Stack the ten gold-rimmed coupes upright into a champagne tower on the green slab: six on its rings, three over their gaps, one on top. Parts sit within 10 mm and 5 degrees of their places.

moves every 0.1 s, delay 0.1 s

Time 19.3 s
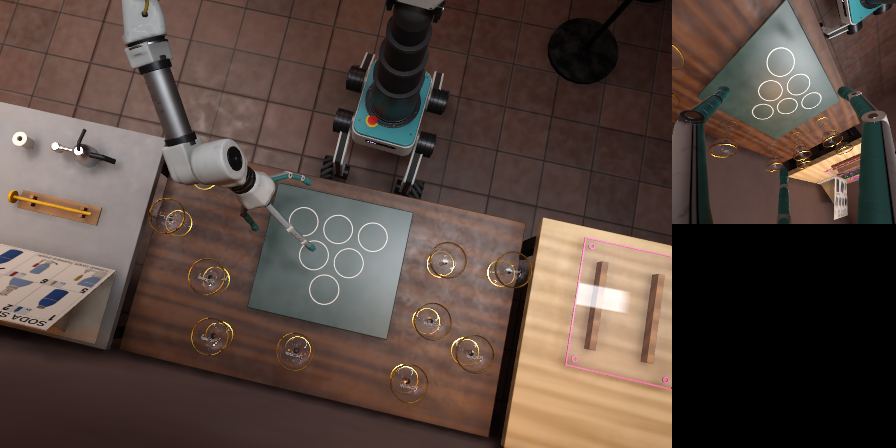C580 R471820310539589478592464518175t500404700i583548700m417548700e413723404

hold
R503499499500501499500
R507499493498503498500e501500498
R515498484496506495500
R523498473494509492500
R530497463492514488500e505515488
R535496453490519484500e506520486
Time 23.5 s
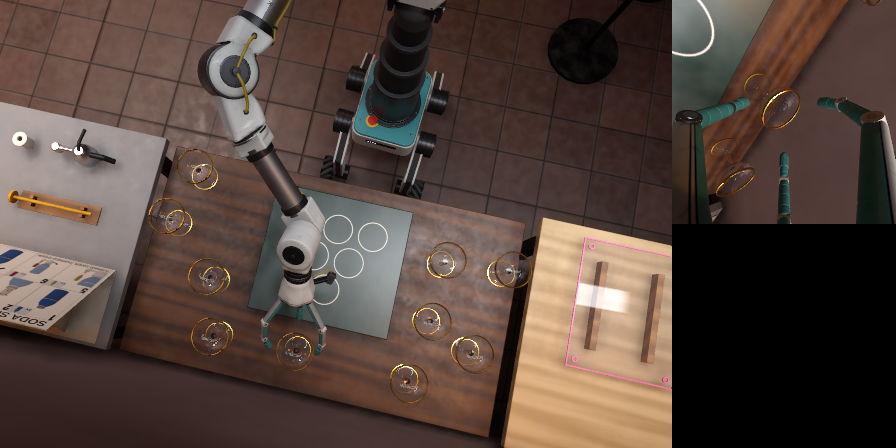C580 R473838241493574433492433427118t500434700i556533700m444533700e448747368

R501505498
R501513495
R500524490
R500530487
R499532486e527536494
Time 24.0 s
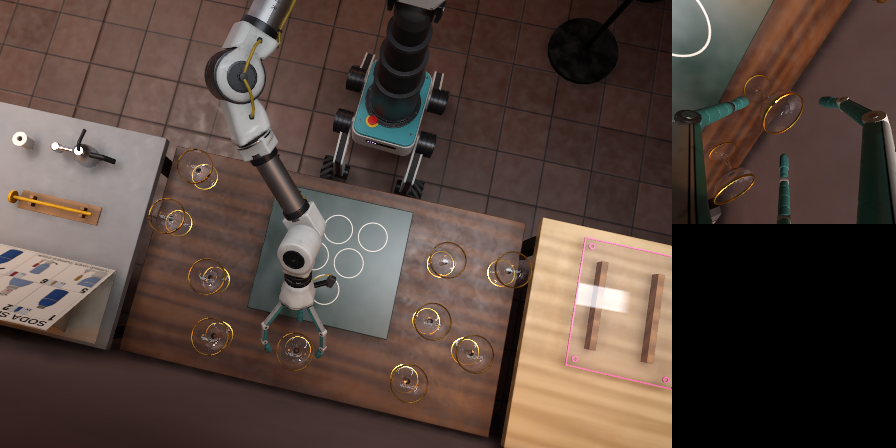C580 R473843239493574433492433426120t500433700i557533700m443533700e450750367

R500529487
R500523491
R500517493
R500510497
hold
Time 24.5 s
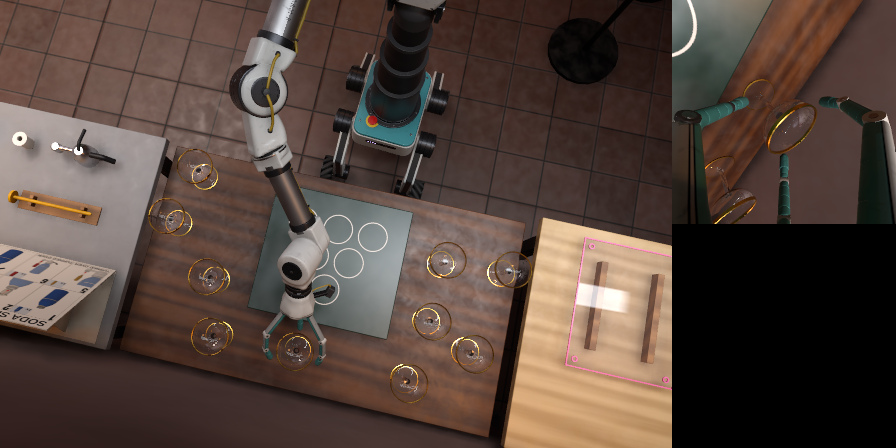C580 R472854234493574433492433426120t500433700i557533700m443533700e460761365

hold
hold
hold
Rt500510501i491495501m509495501
hold
Rt500510500i491495500m509495500
